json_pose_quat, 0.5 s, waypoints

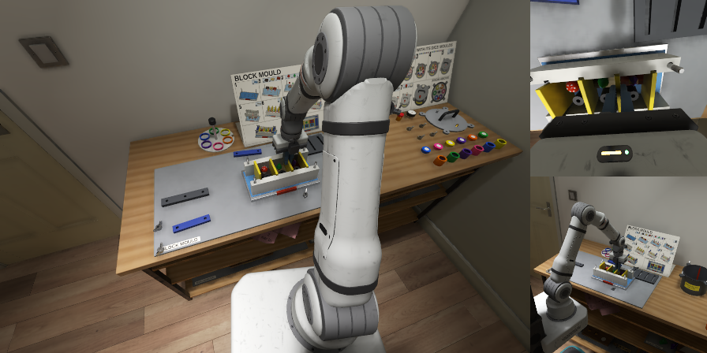R 541 2 94, 0 -1 -100, 20 -98 1, 7. Base. Camera 0 142 678, 63 -6 -77, -10 -99 0
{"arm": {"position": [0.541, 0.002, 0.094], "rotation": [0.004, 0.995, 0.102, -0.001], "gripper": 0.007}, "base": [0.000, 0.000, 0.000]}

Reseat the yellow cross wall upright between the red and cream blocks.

{"arm": {"rotation": [0.004, 0.995, 0.102, 0.000], "gripper": 0.022}}
